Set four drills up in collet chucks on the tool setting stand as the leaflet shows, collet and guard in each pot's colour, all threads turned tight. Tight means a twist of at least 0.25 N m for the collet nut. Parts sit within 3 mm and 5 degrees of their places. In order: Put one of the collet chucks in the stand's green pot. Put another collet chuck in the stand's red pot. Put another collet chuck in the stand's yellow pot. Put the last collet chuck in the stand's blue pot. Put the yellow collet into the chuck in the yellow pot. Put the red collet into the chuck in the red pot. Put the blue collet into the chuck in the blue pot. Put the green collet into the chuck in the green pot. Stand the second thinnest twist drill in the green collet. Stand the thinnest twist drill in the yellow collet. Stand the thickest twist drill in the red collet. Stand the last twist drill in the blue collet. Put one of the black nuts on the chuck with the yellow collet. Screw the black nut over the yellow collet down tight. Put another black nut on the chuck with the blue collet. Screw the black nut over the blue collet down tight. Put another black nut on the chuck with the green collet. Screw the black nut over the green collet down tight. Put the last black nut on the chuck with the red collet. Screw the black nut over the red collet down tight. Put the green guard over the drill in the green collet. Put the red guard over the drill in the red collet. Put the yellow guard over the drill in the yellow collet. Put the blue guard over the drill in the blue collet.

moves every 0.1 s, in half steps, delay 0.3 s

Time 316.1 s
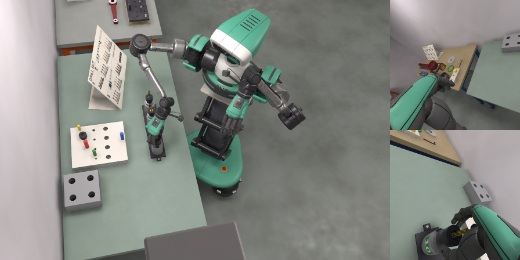C558 R478922496500600501449501414051t515514625i524580626m507580626r490540566l479539560e451849589 L556822463499600500547501588096t515512623i521394624m504394625r487393622l472396602e629834480

Rt500503500i500497500m500497500
R498500501t500505500i500495500m500494500
Ri500495500
Rt499505500i500494500m500494500
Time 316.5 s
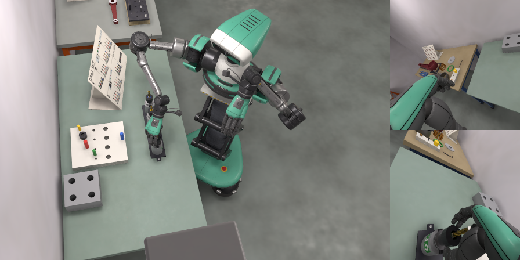C558 R478921495500600499466499406051t515514625i524580626m507580626r490540566l479539560e450851594 L557822463499600500547501588096t515512623i521394624m504394625r487393622l472396602e629834480

Rt499501500i500494500m500494500
Rt500499500i500494500m500494500
Ri500499500m500494500
Rt500504499i500498499m500499499
